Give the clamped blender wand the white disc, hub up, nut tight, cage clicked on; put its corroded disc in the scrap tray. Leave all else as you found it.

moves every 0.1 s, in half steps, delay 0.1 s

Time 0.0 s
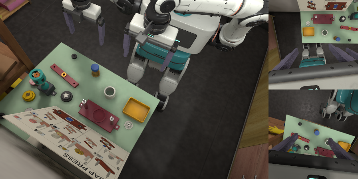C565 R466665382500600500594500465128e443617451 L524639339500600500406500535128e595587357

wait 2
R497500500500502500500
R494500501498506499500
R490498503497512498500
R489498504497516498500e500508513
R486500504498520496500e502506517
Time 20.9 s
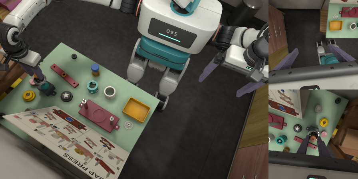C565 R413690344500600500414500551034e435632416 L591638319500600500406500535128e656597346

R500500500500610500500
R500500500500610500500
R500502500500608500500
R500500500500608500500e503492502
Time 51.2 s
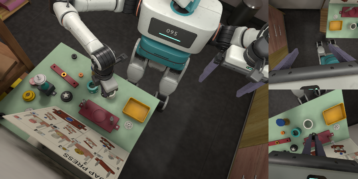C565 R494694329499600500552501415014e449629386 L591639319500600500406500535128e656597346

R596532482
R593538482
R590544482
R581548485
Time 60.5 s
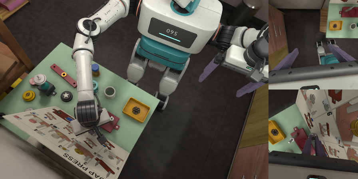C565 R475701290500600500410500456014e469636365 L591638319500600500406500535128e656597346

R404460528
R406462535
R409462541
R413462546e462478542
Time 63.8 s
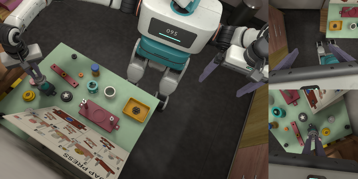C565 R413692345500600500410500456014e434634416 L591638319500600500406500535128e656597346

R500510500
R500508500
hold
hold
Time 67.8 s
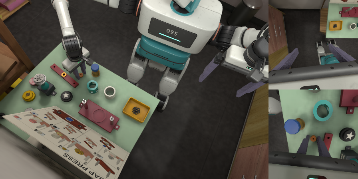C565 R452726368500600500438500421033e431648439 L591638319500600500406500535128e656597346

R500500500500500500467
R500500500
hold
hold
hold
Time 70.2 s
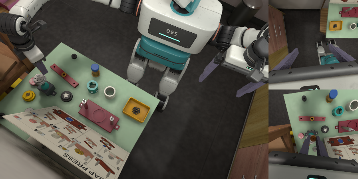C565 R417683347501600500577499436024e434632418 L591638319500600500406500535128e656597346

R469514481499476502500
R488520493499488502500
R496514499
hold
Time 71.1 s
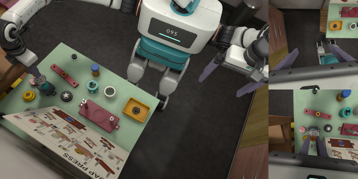C565 R413687344500600500585500447024e435633415 L591638319500600500406500535128e656597346

R500514500500488500500
R500516500500494500500
R500518500500498500500
R500520500
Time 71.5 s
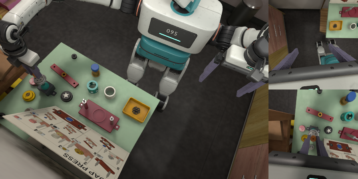C565 R413688344499600500590500456024e434634415 L591638319500600500406500535128e656597346

hold
hold
R502516501
R502512501
R502506501
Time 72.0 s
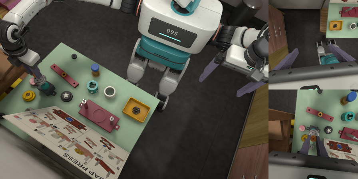C565 R413688344499600499590500456024e434634416 L591639319500600500406500535128e656597346

R502502501
hold
R502504501
R500506500
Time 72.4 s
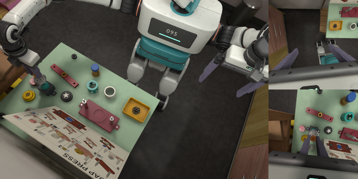C565 R413689345500600500590500456024e434634416 L591638319500600500406500535128e656597346

R500508500
R500510500
R500510500
hold
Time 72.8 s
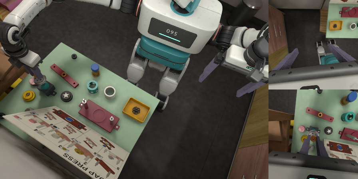C565 R413690345500600500590500456024e434635416 L591638319500600500406500535128e656597346

hold
R500506500500546500500
R500506500500592500500
R500506500500608500500e502492501
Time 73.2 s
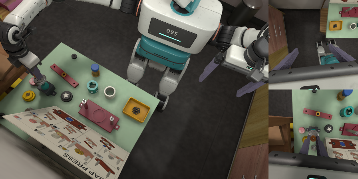C565 R413690345500600500577500437024e434635416 L591638319500600500406500535128e656597346

R500506500500610500500
R500506500500612500500
R500506500500612500500
R500506500500610500500
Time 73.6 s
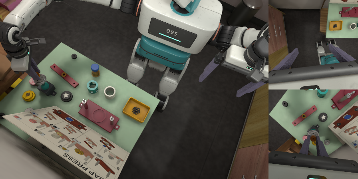C565 R413690345500600500495500400024e434634416 L591638319500600500406500535128e656597346

R500506500500610500500
R500506500498610499500e500494503
R499506502500610500500
R499506502500612500500
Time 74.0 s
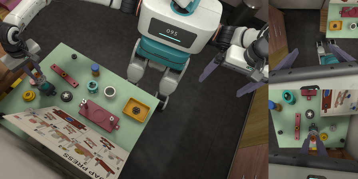C565 R413690344500600500423500436024e435633416 L591638319500600500406500535128e656597346

R499506502500612500500
R500506500500610500500
R500506500500610500500e502492507
R499506502500610500500
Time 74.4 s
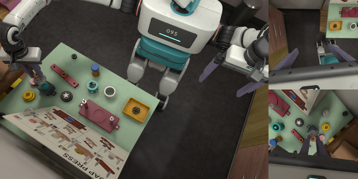C565 R413690344500600500401500514024e435632416 L591638319500600500406500535128e656597346

R499506502500610500500
R500506500500612500500
R500506500500612500500
R500506500500610500500e502494504
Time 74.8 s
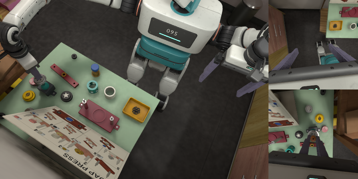C565 R413690345500600500436500577024e435631416 L591638319500600500406500535128e656597346

R500506500500610500500
R500506500500610500500
R500506500500610500500
R500506500500612500500e502492501
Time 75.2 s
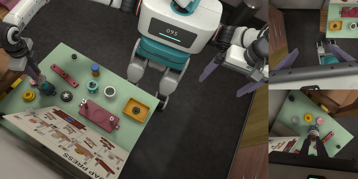C565 R413690345500600500523500597024e435630416 L591638319500600500406500535128e656597346

R500506500500612500500
R500506500500610500500
R500506500500610500500
R500506500500610500500
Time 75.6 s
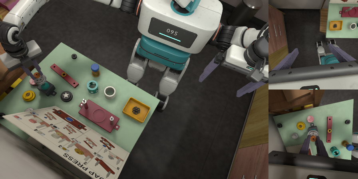C565 R413690345500600500588500548024e436629416 L591638319500600500406500535128e656597346

R500506500500604500500e503492500
R500506500500566500500
hold
hold
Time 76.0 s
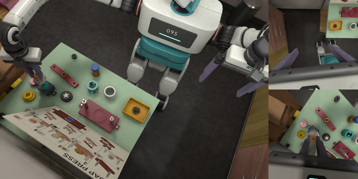C565 R413690345500600500600500501024e436627416 L591638319500600500406500535128e656597346

hold
R500500500
hold
hold
hold
R500500500500500500511
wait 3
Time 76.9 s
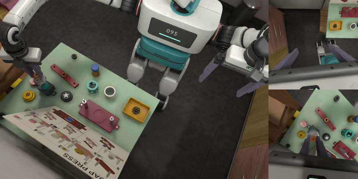C565 R413690345500600500600500501035e436627416 L591638319500600500406500535128e656597346

hold
hold
R500502500500484500500
R500504500500442500500
R500506500500406500500
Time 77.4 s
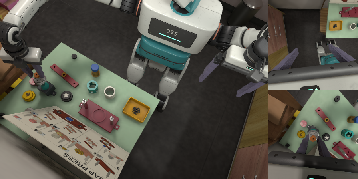C565 R413690345500600500599500512035e436628416 L591638319500600500406500535128e656597346

R500504500500392500500
R500500500500392500500
R500500500500392500500e500502500
R500500500500390500500
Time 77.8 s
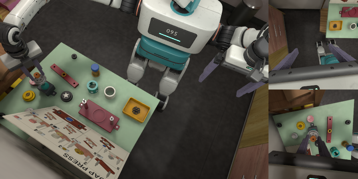C565 R413691345500600500560500580035e435630416 L591638319500600500406500535128e656597346

R500498500500390500500
R499500502500392500500
R498500499499392502500
R500500500499392502500e499500502
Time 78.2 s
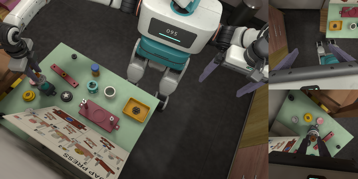C565 R413691345500600500482500598035e435631416 L591638319500600500406500535128e656597346

R500500500500392500500
R500500500500390500500
R500502500500390500500
R500500500500392500500
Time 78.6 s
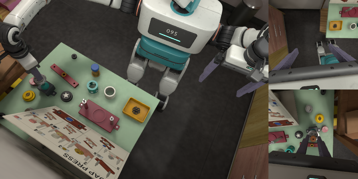C565 R413691345500600500415500552035e435632416 L591638319500600500406500535128e656597346

R500500500500392500500e500500500
R500500500500392500500
R500498500500392500500
R500500500500392500500
